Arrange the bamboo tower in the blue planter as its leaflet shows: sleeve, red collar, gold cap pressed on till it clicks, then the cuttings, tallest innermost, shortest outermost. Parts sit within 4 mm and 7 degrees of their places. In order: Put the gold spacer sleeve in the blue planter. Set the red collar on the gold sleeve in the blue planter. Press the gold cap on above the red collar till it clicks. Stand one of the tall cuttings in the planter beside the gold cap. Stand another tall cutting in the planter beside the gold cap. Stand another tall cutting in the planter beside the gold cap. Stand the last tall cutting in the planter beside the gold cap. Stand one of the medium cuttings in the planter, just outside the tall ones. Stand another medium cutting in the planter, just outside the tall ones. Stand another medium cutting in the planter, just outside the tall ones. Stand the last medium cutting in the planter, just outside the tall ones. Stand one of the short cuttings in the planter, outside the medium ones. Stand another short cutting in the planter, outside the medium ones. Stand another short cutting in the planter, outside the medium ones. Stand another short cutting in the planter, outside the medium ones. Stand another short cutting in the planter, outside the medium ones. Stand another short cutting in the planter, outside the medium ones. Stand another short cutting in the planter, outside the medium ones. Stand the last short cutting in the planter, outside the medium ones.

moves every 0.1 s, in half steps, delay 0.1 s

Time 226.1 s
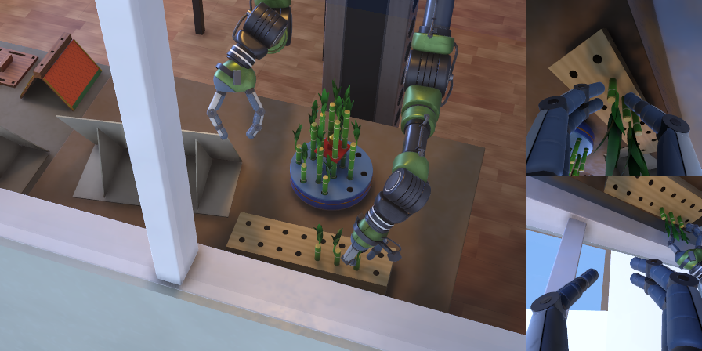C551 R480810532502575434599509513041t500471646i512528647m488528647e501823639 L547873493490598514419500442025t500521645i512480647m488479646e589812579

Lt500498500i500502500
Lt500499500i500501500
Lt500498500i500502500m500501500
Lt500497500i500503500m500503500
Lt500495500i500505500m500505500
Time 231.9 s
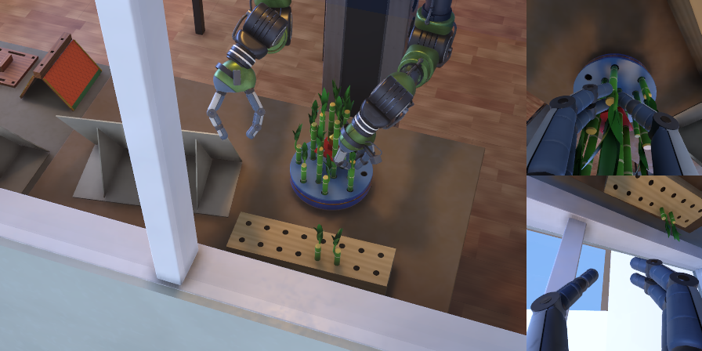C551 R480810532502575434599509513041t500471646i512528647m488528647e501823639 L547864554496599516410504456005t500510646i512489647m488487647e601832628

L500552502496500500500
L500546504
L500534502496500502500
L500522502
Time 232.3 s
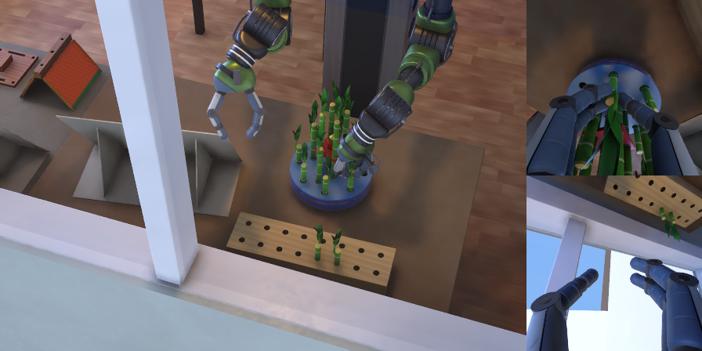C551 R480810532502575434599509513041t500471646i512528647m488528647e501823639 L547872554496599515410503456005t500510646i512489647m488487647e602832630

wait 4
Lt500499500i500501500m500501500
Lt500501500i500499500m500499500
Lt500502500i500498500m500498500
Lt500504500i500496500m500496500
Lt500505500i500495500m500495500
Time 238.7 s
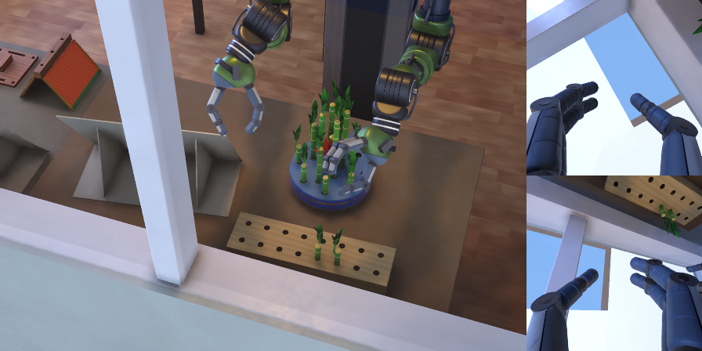C551 R480805532502575434599509513041t500471646i512528647m488528647e501820639 L532816504427518434548583470041t500530646i512471647m488472647e597827619

R500452502e500450500 L500452502e500448500
R500472502e500466502 L500470502e500466500
R500488502
hold
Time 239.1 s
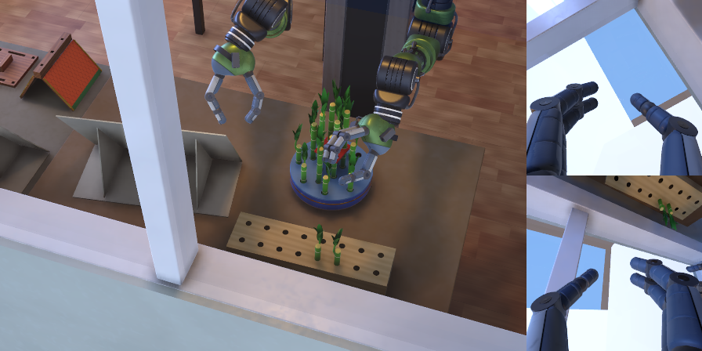C551 R480798532502576434599509513041t500471646i512528647m488528647e501811639 L532809504427518434548583470041t500530646i512471647m488472647e597819619

hold
hold
hold
L500504502500506494500
L498514502497512484500
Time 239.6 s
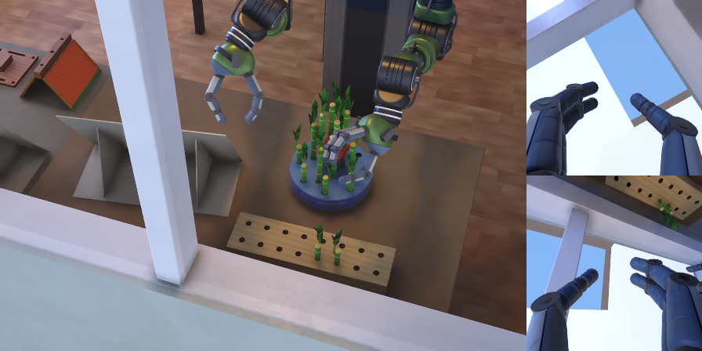C551 R479798532502576434599509513041t500471646i512528647m488528647e501811639 L532809504427518434548583470041t500530646i512471647m488472647e597818619

L496530498496522468500
L494546496495532456500
L492554495494542446500
L490560495492546440500
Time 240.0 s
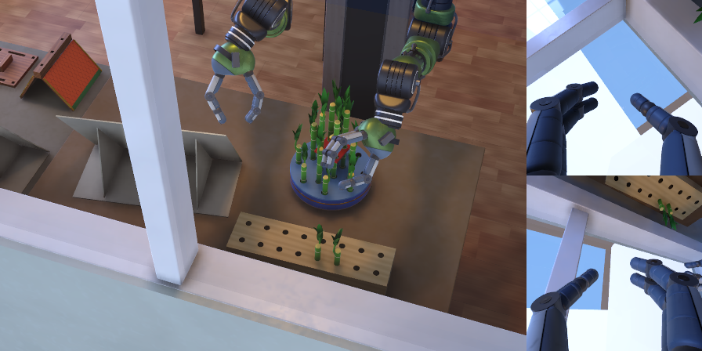C551 R480798532502575434599509513041t500471646i512528647m488528647e501811639 L532813504423528442556574462041t500530646i512471647m488472647e596818616

L492560497491550438500
L492558497491550438500
L494554496492552440500
L494554496492552440500
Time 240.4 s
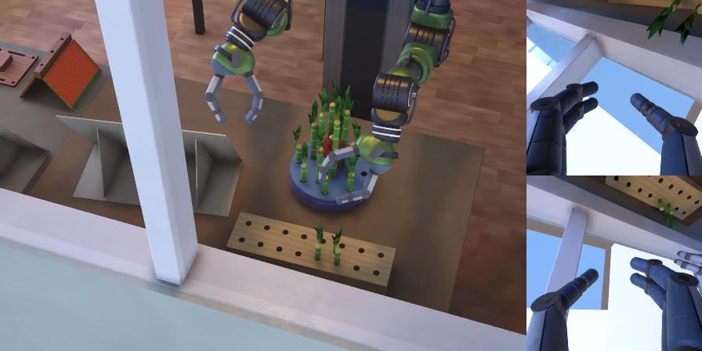C551 R479798532502575434599509513041t500471646i512528647m488528647e501811639 L530825503424553463564550442041t500530646i512471647m488472647e593816609

L494552498492552440500
L494550498492552442500
L494548498492554442500
L494546498492554444500
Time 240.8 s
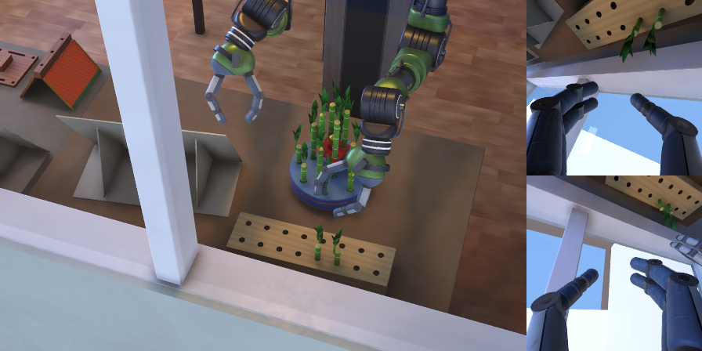C551 R480798532502575434599509513041t500471646i512528647m488528647e501811639 L529835503439577481556525421041t500530646i512471647m488472647e589813602

L494542498492556444500
L494540498492554446500
L494534500494550452500
L496528500495542460500
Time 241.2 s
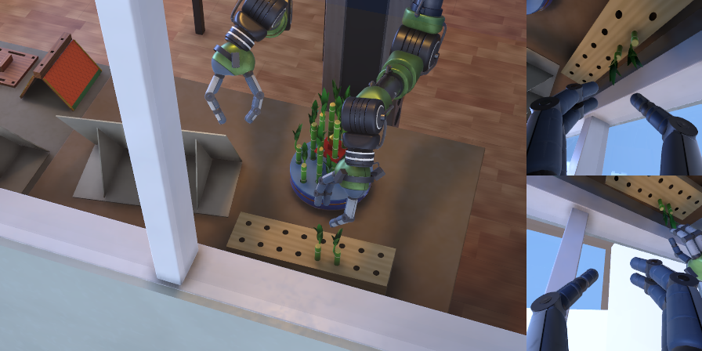C551 R479798532502575434599509513041t500471646i512528647m488528647e501811639 L529843502463593494531507405041t500530646i512471647m488472647e584809597

L498518502496530472500
L500510502497520482500
L500504502
hold
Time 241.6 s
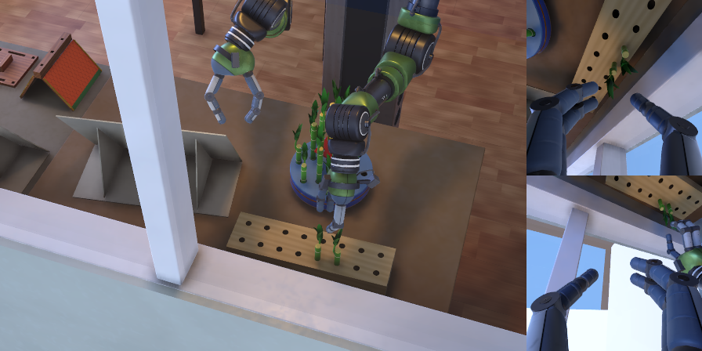C551 R479798532502575434599509513041t500471646i512528647m488528647e501811639 L529848502481598498512500401041t500530646i512471647m488472647e581808595

hold
L500498502500500500500
hold
L500502502
L500524502
L502548502
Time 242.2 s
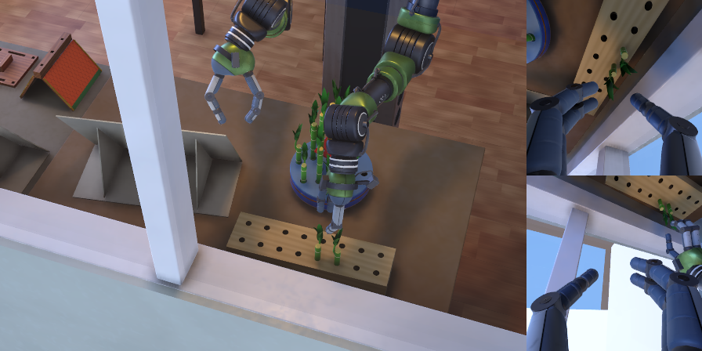C551 R479798532502575434599509513041t500471646i512528647m488528647e501811639 L529848502483598498510500400041t500530646i512471647m488472647e580807595

L500572502
L496584502t500495500i500505500m500505500
L490584501500500500500m500506500
L484578501t500495500i500506500
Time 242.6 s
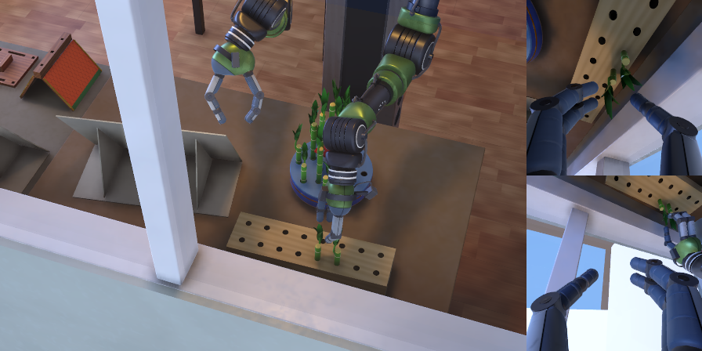C551 R479798532502575434599509513041t500471646i512528647m488528647e501811639 L529858502483598498510500400040t500529646i512472647m488472647e581808595

L484566501t500495500i500506500m500506500
L484554501t500495500i500506500m500506500
L488540501t500495500i500506500m500506500
L490526501i500502500m500502500
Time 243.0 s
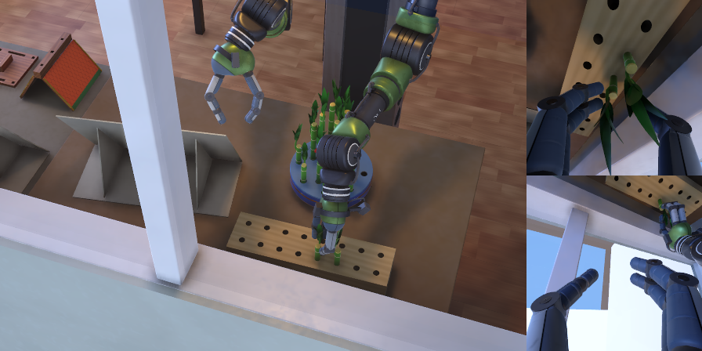C551 R479798532502575434599509513041t500471646i512528647m488528647e501811639 L526871502483598499510500400026t500522646i512479647m488479647e579806594

L494514502t500497499i500502499m500502499
Lt500497500i500502500m500502500
Lt500498499i500502499m500502499
Lt500498500i500503500m500503500
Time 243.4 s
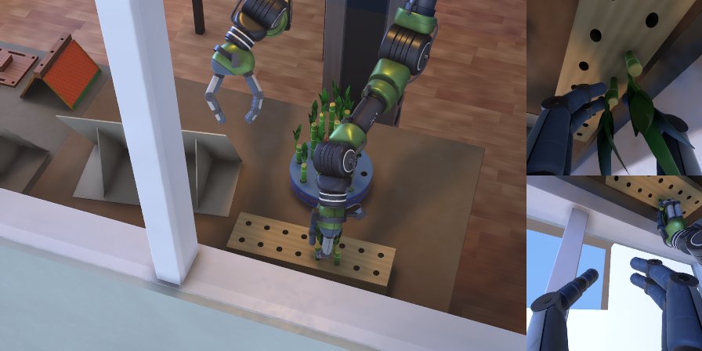C551 R479798532502575434599509513041t500471646i512528647m488528647e501811639 L524875502483598498510500400018t500518645i512483646m488483646e578806593

Lt500496500i500505500m500505500
hold
Lt500496500i500501500m500504500
Lt500501500i500499500m500505500
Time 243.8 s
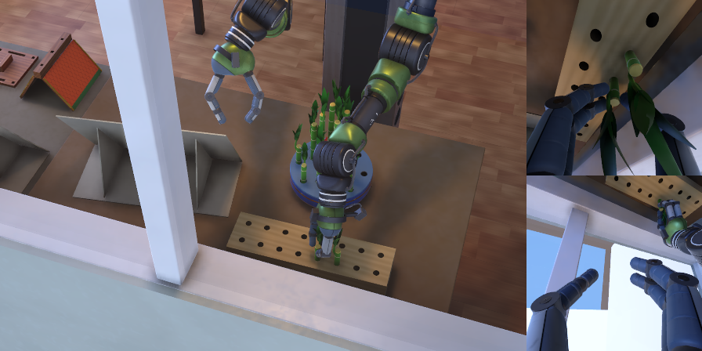C551 R479798532502575434599509513041t500471646i512528647m488528647e501811639 L524875502483598498510500400012t500515645i512486647m488487647e578806593

Lm500505500
Lm500505500
Lt500499500i500501500m500501500
Lt500497499i500502499m500501499
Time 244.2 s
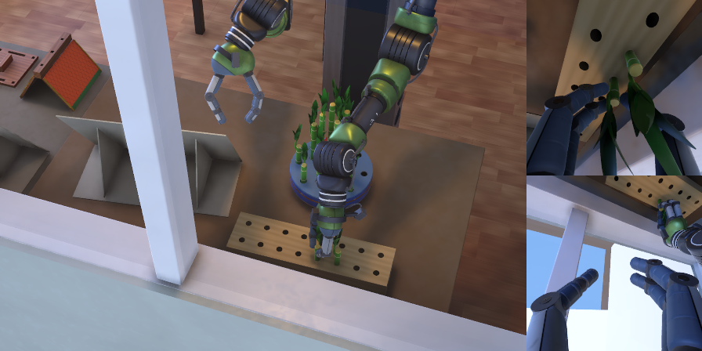C551 R479798532502575434599509513041t500471646i512528647m488528647e501811639 L524875502483598498510500400011t500516645i512485647m488491647e578806593

hold
Li500502499
hold
hold
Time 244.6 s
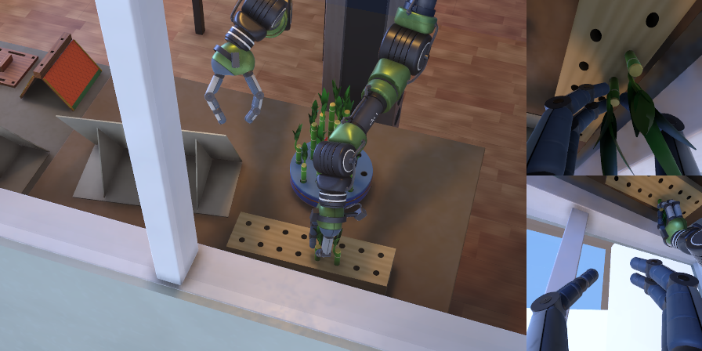C551 R479798532502575434599509513041t500471646i512528647m488528647e501811639 L524875502483598498510500400009t500515645i512486646m488491647e578806593

hold
hold
L502496500
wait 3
Lt500499500
Li500501500m500501500
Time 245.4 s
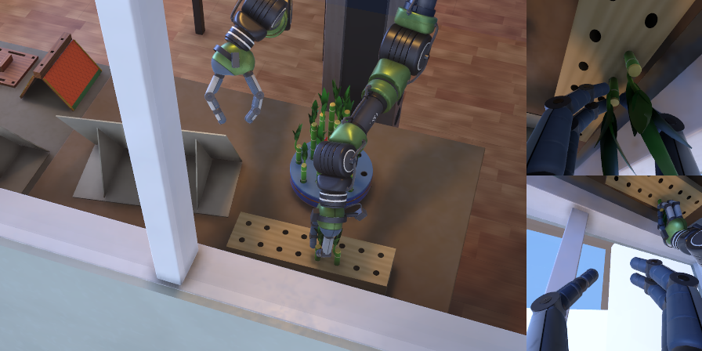C551 R479798532502575434599509513041t500471646i512528647m488528647e501811639 L525875501483598498510500400010t500515645i512485647m488491647e578806593

Lt500501500i500499500m500499500
L500498502t500502500i500498500m500498500
Lt500504500i500496500m500496500
Lt500505500i500495500m500495500
Lt500506500i500493500m500489500
Li500496500
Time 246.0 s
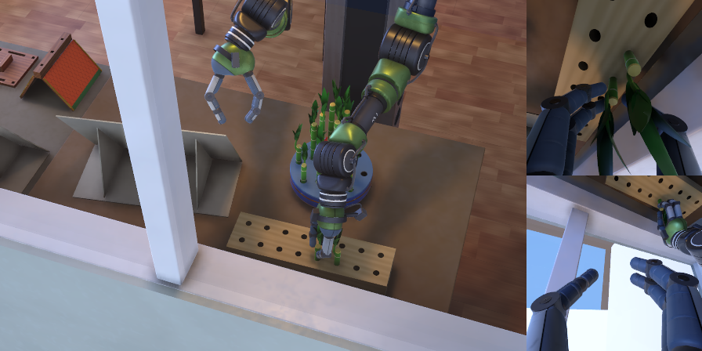C551 R479798532502575434599509513041t500471646i512528647m488528647e501811639 L525875501483598498510500400018t500519645i512481647m488486647e578806593

Lt500503500
hold
hold
L500498502500504500500
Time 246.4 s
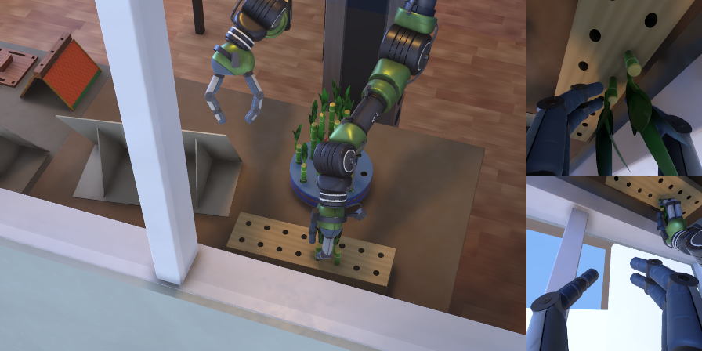C551 R479798532502575434599509513041t500471646i512528647m488528647e501811639 L525875501483598498510500400027t500523645i512478647m488478647e578806593

L500498502500510500500t500496500i500504500m500505500
L500498502500516500500t500498500i500502500m500502500
L500498500500518500500
Lt500499500i500501500m500501500
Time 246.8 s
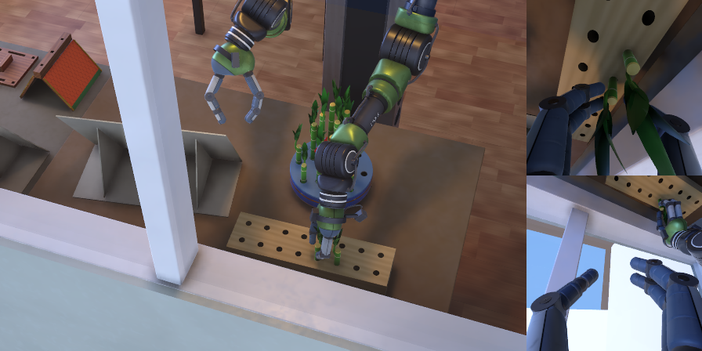C551 R479798532502575434599509513041t500471646i512528647m488528647e501811639 L524875501483598499504500400023t500521645i512480647m488481647e578806593

Lt500498500i500502500m500502500
Li500503500
Li500502500
Lt500497500i500503500m500503500
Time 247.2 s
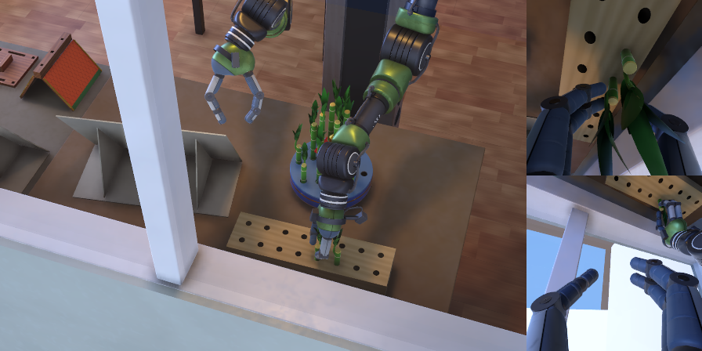C551 R479798532502575434599509513041t500471646i512528647m488528647e501811639 L524875501483598500500500400020t500519645i512482647m488482647e578806592

Lt500496500i500505500m500505500
Lt500496500i500505500m500505500
Lt500496500i500501500m500505500
Lt500496500i500499500m500505500
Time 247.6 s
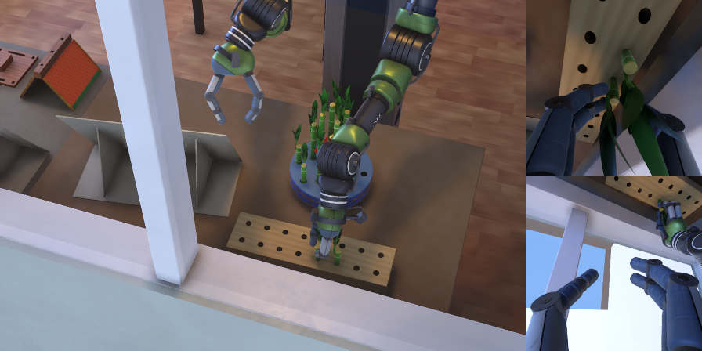C551 R479798532502575434599509513041t500471646i512528647m488528647e501811639 L524875501483598500500500400012t500515645i512485647m488486647e578806592

Lt500501500m500505500
Lt500501500m500506500
Lt500498499i500503499m500501499
Lm500501499
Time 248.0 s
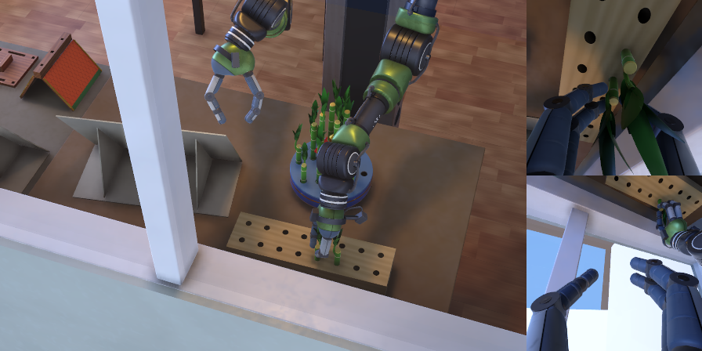C551 R479798532502575434599509513041t500471646i512528647m488528647e501811639 L524875501483598500500500400011t500515645i512483647m488491647e578806592

hold
Lm500501499
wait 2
Lt500499500i500501500m500501500
Lt500501500i500501500m500500501
Lt500502500i500498500m500498500
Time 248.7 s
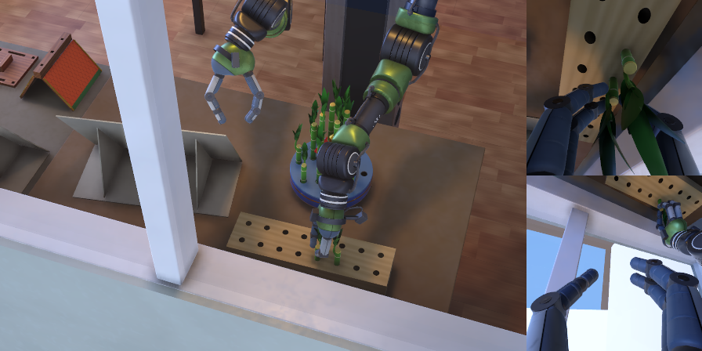C551 R479798532502575434599509513041t500471646i512528647m488528647e501811639 L524875501483598500500500400009t500514645i512484647m488490646e578806592

Lt500503500i500497500m500497500
Lt500503500i500496500m500496500
Li500498500m500495500
Li500501500m500495500
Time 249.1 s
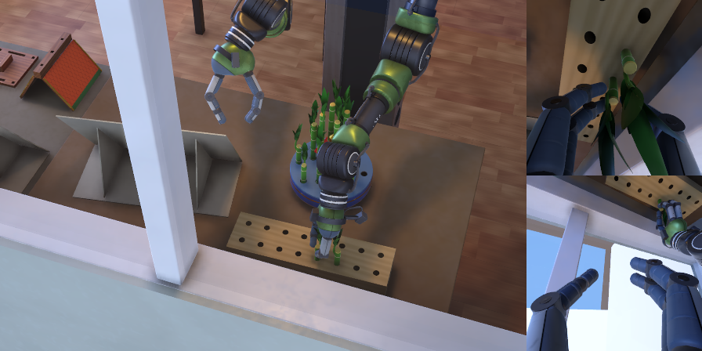C551 R479798532502575434599509513041t500471646i512528647m488528647e501811639 L524875501483598500500500400015t500516645i512481647m488488647e578806592

hold
Lt500495500i500506500m500505500
Li500506500m500505500
Lt500495500i500506500m500505500
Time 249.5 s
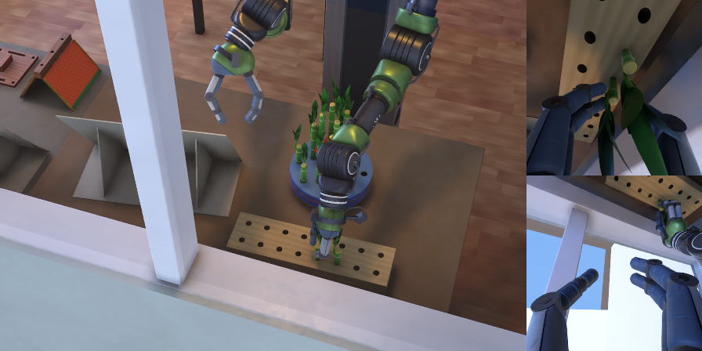C551 R479798532502575434599509513041t500471646i512528647m488528647e501811639 L524875501483598500500500400016t500517645i512483647m488484647e578806592

Li500501499m500506500
Lt500501500m500505500
Lm500506500
Lt500497499i500504499m500501499
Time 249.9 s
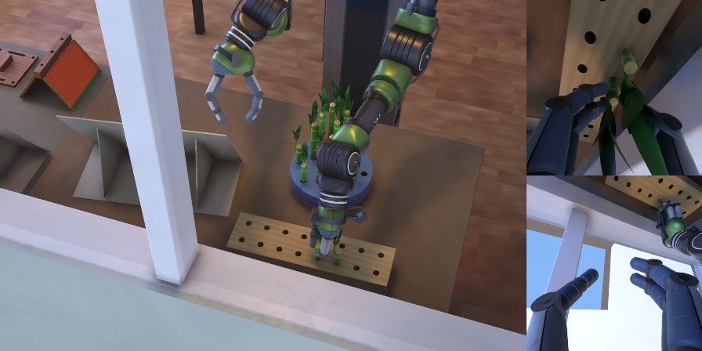C551 R479798532502575434599509513041t500471646i512528647m488528647e501811639 L524875501483598500500500400009t500514646i512484647m488490647e578806592

Lt500496499
hold
Lm500501499
hold
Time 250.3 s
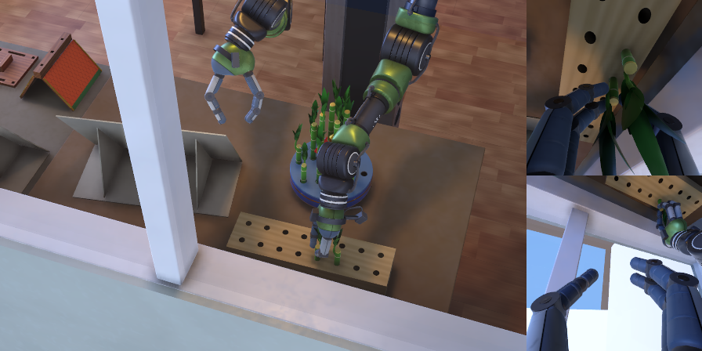C551 R479798532502575434599509513041t500471646i512528647m488528647e501811639 L524875501483598500500500400009t500513646i512485647m488490647e578806592

hold
L500492504
L500484506
L500468506
L500450506
L500432504
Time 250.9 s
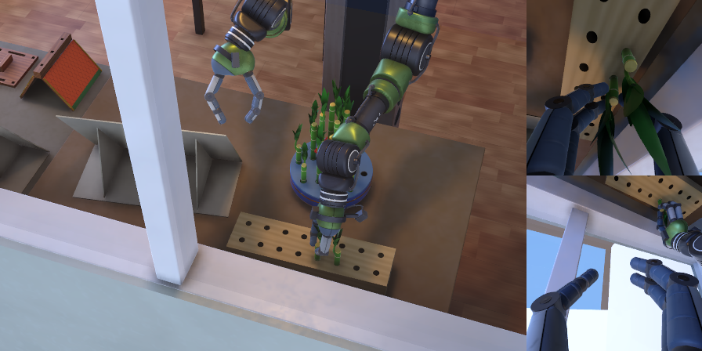C551 R479798532502575434599509513041t500471646i512528647m488528647e501811639 L524873502483598500500500400009t500513646i512485647m488490647e579806593

L500422504
L500428502500502500500
L500442502
L500466502
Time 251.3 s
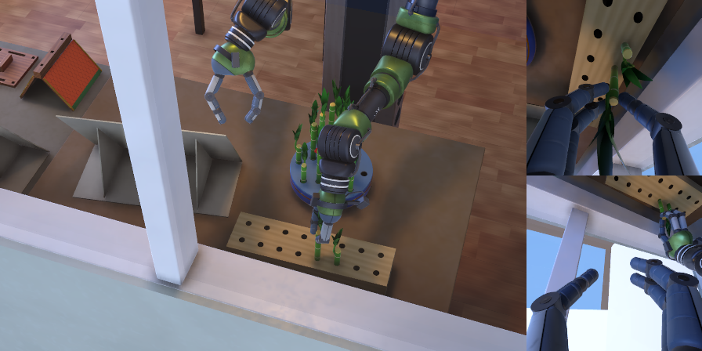C551 R479798532502575434599509513041t500471646i512528647m488528647e501811639 L524861502482598500500500400009t500513646i512485647m488490647e579807594

hold
hold
hold
L503496510
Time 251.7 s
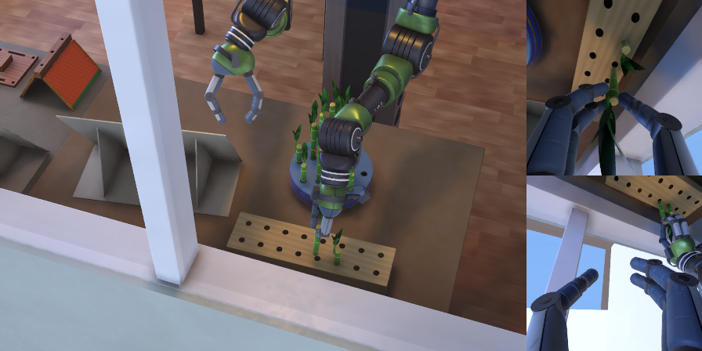C551 R479798532502575434599509513041t500471646i512528647m488528647e501811639 L524857502483598500499500400008t500513646i512485647m488491647e579807594

L503492518
L511488537500498500500
L518486553
L535488568500494498500
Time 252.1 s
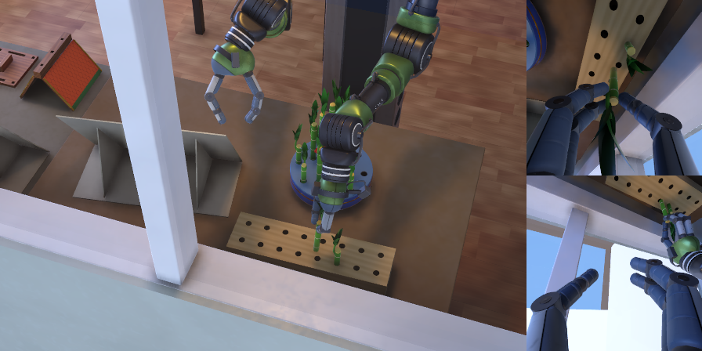C551 R479798532502575434599509513041t500471646i512528647m488528647e501811639 L525856505483598500500500400008t500513646i512485647m488491647e580808596

L550490577500492498500
L564494581500490496500
L575498585500490496500
L582502584500488494500
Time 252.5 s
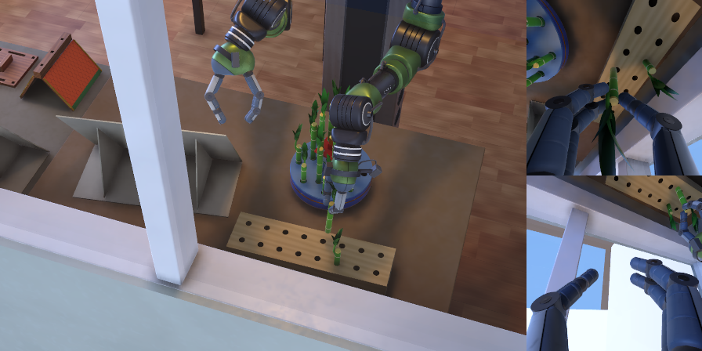C551 R479798532502575434599509513041t500471646i512528647m488528647e501811639 L534854518484599499504499400008t500513646i512485647m488491647e587814607

L588504584500488494500
L588506584500488494500
L589506586502488496500
L585504586502488498500
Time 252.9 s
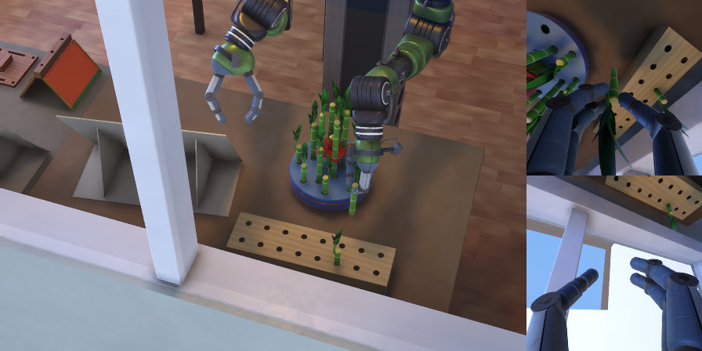C551 R479798532502575434599509513041t500471646i512528647m488528647e501811639 L549855532487599497511498401008t500513646i512485647m488491647e596819622

L581504588502486498500
L563506596
L544510601
L516512605500502500500
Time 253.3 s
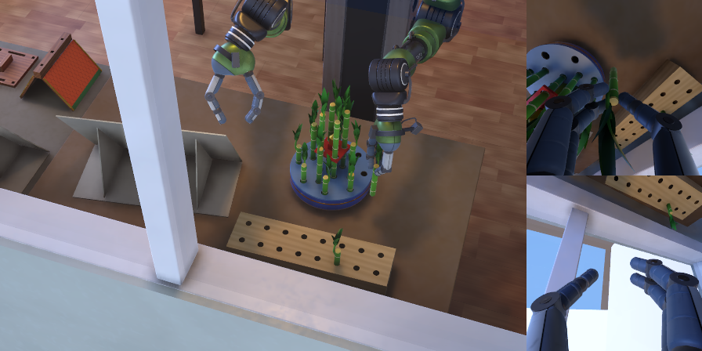C551 R480798532502575434599509513041t500471646i512528647m488528647e501811639 L562856548488599496518499402008t500513646i512485647m488491647e606820638

L494514603500508500500
L478514586500512500500
L473512564500512500500
L477508540500510500500
